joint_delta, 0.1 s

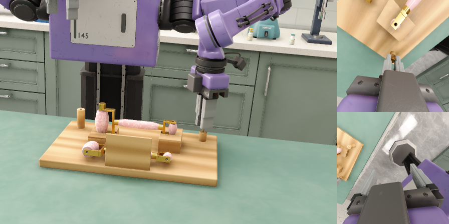R joints 147 39 79 123 105 108 -90, 290 -82 255, 0 0 -100, -72 -70 0, 94. L joints 123 56 53 99 78 95 123, 517 305 66, 0 0 -100, -90 -44 0, 13. Torso joints 670. Camera 1467 230 437, -94 -1 -35, -4 100 7

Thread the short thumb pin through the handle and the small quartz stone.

L512499501499502514492487
